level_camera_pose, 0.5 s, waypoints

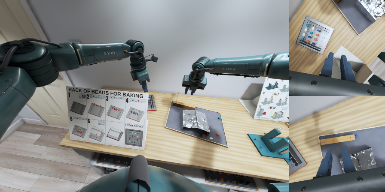R 273 399 494, 10 96 28, 96 -1 -29, 24. L 3 330 443, 20 98 7, 29 1 -96, 18. Base. Camera 571, 0 65 76, 100 0 0
R568600373510596528596499471024 L501583361520598507529501404018 B500500500

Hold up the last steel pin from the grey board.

R568600374 L507582360521598505523501403018 B501495530
